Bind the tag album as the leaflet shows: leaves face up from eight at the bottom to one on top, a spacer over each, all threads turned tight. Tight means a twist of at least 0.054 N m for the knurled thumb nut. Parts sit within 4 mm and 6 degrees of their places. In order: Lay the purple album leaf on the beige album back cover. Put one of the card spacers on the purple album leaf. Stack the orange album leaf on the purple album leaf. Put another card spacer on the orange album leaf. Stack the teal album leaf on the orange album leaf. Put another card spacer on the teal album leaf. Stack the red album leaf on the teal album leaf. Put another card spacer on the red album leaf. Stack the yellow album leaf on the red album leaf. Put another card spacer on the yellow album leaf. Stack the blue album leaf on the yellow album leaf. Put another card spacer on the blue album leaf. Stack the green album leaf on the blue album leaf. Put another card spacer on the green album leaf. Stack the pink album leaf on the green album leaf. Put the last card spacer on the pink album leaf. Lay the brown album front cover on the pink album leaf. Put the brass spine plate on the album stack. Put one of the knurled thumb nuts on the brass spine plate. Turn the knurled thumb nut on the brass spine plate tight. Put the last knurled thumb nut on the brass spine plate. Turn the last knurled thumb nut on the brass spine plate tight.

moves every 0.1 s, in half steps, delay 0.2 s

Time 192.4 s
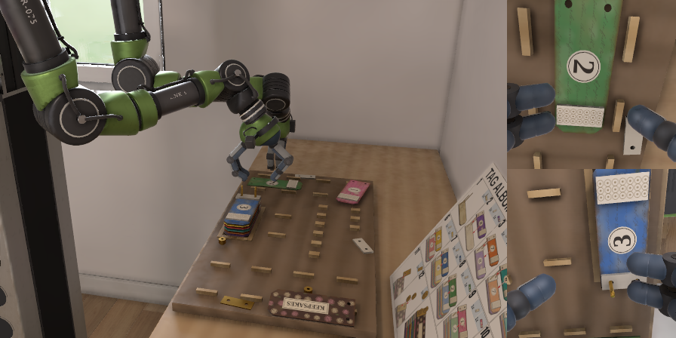C522 R506614517500600500402500518050t500466631i512533633m488533633e421562466 L519629576500600502521498598051t500535631i512467633m488467632e429564560

hold
hold
hold
L498502499
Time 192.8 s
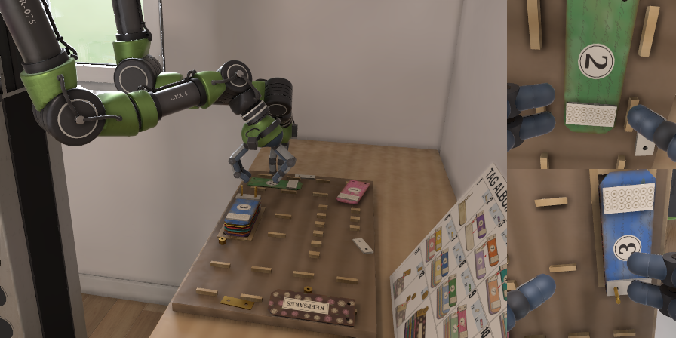C522 R507614515500600500402500518051t500466631i512533632m488533633e421562466 L520631574501600502521498598051t500535631i512467633m488467632e430564560

L498504499
L498514499
L498522499
L498534499
L497540501502500501500
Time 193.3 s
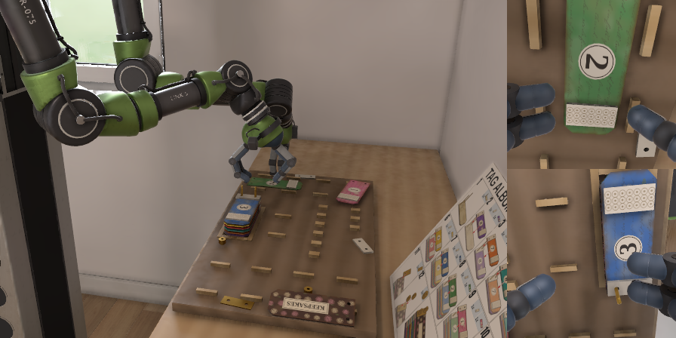C522 R507614515500600500402500518051t500466631i512533632m488533633e421562466 L520632574501600502521498598051t500535631i512467633m488467632e431564560

L498540499
L498536499
L498528499
L498518499
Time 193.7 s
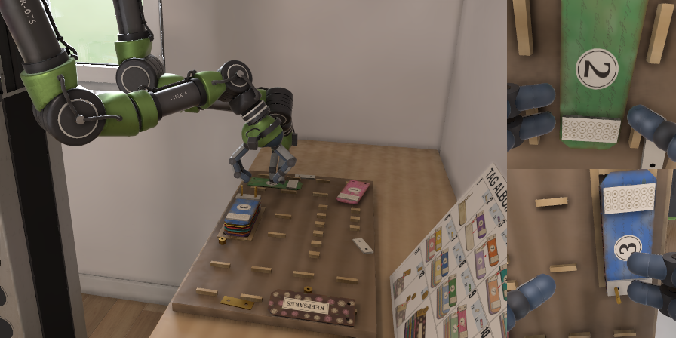C522 R507614515500600500402500518051t500466631i512533632m488533633e421562466 L520638574500600502521498598051t500535631i512467633m488467632e432564560

hold
hold
L498504499
Lt500496498i500504498m500504499
